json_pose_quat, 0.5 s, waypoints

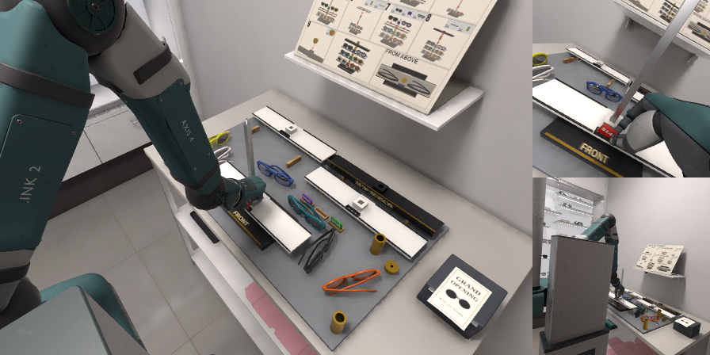R 198 -444 97, 25 -5 -97, -7 -100 4, 0, tips 15 38 125, 16 56 126, 7 44 66. Base. Camera -237 -165 712, 55 -43 -71, -65 -76 -3
{"arm": {"position": [0.198, -0.444, 0.097], "rotation": [0.022, 0.991, -0.032, 0.127], "gripper": 0.000, "thumb": [0.015, 0.038, 0.125], "index": [0.016, 0.056, 0.126], "middle": [0.007, 0.044, 0.066]}, "base": [0.000, 0.000, 0.000]}

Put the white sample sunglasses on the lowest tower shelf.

{"arm": {"position": [0.195, -0.428, 0.133], "rotation": [0.027, 0.993, -0.013, 0.117], "gripper": 0.003, "thumb": [0.015, 0.033, 0.125], "index": [0.016, 0.061, 0.126], "middle": [0.007, 0.042, 0.071]}}
